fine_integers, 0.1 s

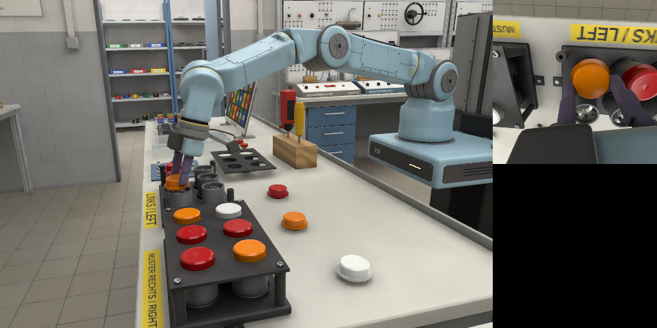R 800 212 95, 27 7 -96, 28 -96 1, 43. Base. Camera 831 952 335, -21 -94 -28, -97 23 -3
79972,21227,9511,-30537,-4318,-4328,4324,0,0,0

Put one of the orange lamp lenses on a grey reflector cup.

79639,21192,9212,-30538,-4313,-4329,3568,3,-20,0
